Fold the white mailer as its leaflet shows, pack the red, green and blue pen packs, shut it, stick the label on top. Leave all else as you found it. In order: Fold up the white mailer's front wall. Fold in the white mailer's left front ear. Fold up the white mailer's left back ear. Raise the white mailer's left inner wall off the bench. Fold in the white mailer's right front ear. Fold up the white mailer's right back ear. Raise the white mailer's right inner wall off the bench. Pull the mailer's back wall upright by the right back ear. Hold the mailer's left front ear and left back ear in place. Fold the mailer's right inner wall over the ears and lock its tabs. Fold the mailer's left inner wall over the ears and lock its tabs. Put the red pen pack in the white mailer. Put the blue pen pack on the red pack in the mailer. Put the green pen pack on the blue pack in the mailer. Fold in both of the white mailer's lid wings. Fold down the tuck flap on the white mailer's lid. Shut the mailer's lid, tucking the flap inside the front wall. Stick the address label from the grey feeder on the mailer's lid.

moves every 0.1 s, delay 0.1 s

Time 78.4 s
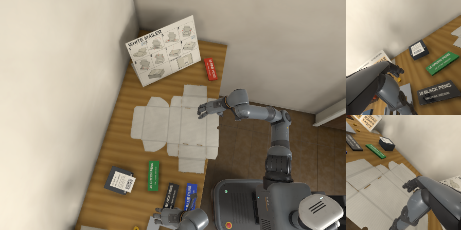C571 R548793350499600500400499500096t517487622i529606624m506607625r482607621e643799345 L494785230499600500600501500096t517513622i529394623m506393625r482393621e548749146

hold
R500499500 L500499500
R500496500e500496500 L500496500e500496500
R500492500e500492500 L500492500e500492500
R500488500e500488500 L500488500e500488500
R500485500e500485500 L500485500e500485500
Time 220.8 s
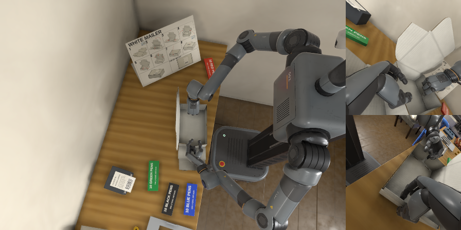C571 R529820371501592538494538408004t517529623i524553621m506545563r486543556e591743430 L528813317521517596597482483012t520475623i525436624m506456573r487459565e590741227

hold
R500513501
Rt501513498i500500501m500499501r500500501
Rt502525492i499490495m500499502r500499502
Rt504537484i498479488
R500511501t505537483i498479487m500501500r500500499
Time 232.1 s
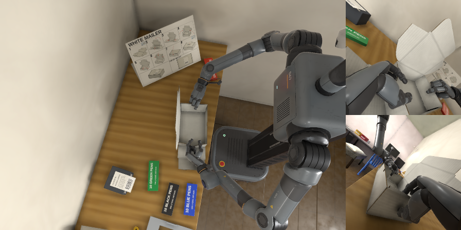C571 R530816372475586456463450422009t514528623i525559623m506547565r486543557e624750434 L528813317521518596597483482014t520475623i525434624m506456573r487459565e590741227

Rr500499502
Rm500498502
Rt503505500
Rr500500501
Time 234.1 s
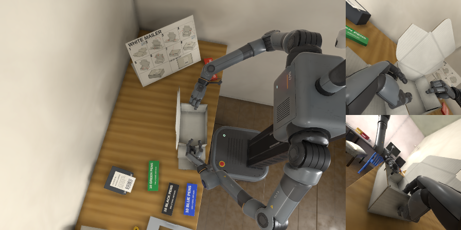C571 R530817373474588459462452421006t515531622i525561624m506545568r487541563e625749435 L528813317521517596597483483014t520475623i525434624m506456573r487459565e590741227

R499514495506500497500
R500514496506500497500 L498508498
R500513496505499497500
R500512497505499497500t502505499i500497499
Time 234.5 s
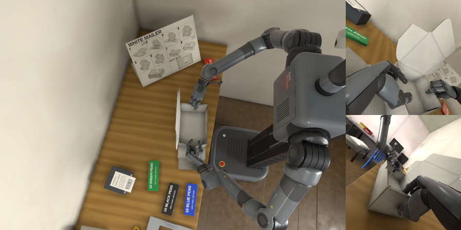C571 R530817373475591466462459417004t516532623i525560624m506544568r487541563e624747438 L528813317520517596597483483014t520475623i525434624m506456573r487459565e590741227

Rt502506499i500495499
R500513497502500498500t502507499m500500503
Rt502508498i500493498r500500499
Rt502509498i499491497m500500502
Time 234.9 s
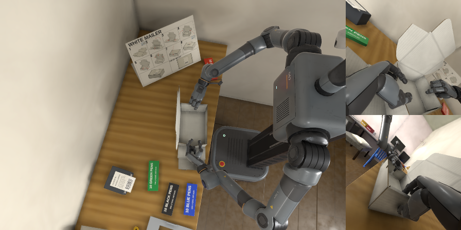C571 R530817373474592469462461416003t516533623i525560624m506544568r487541563e624746439 L528813317520517596597483483014t520475623i525434624m506456573r487459565e590741227

Rt502510497i499490497
Rt502511497i499489496
Rt502513497i499489496r500500499
Rt502514496i499488495m500500501
Rt503515496i499487495
R500511498502499497500t503515495i499486495r500501499
R501509499503499497500t503516494i499485494
R500508500503499498500t503517494i499484493m500499501
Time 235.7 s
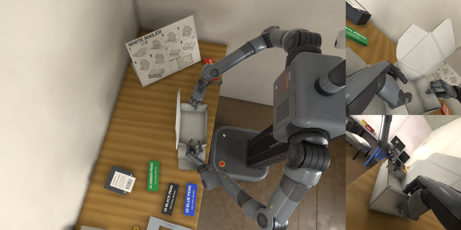C571 R530817373475592470462462416002t516534623i525559624m506545567r487541561e623746439 L528813317521517596597483483014t520475623i525434624m506456573r487459565e590741227

R500506500503500499500t503518494i498482493
Rt503519493i498481492m500499500r500500499
Rt503520493i498480492
Rt504521492i499479491
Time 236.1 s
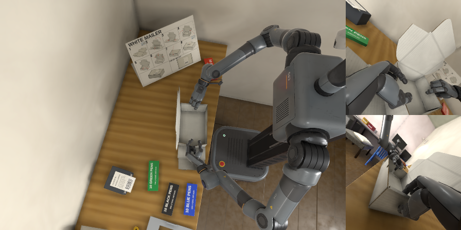C571 R530817373476593472461465415001t516534623i525559624m506544567r487542561e623745440 L527813317520517596597483483014t520475623i525435624m506456573r487459565e590741227

hold
Rt504524491i498478490r500500499
Rt504526490
Rt504527489i498477489m500500499
Ri498476488
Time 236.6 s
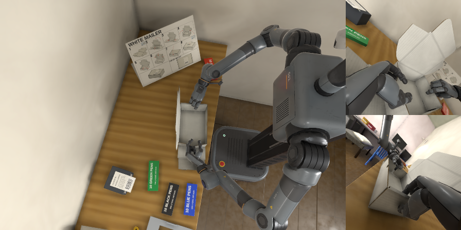C571 R530816374476593473461465415000t515535623i524557624m506545566r487541559e623745440 L527813317520517596597483483014t520475623i525435624m506456573r487459565e590741227

Rt505528488i498475487
Rt505529487i498474486r500501499
hold
R500506501500499499500t506531486i498473485
R500505501499499499500
R500504501498499499500t506533484i498473485m500500499r500500499
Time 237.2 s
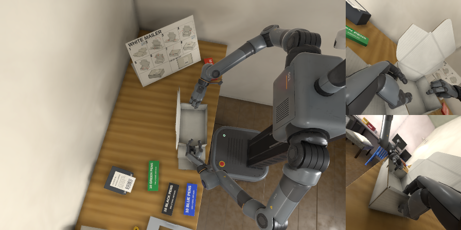C571 R530816374476593472461464415000t515535623i524555623m506545566r487542558e623745440 L527813317520517596597483483014t520475623i525435624m506456573r487459565e590741227

R500503501498500499500t506534483i498473484
Rt507535482i498472483m500499498
Rt507536482i498470482
hold
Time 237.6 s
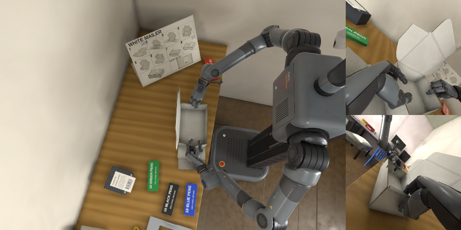C571 R530816374476592470461463416000t515536623i524555623m506546566r487542557e624746439 L527813317520517596597483483014t520476623i525435624m506456573r487459565e590741227

Rt507537481i497469481r500500499
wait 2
R500504500500499499500t506531485i498474485m500499498
R500506500t505528488i498477488r500501500
R500508500501499499500t505525490i498480490e496500500
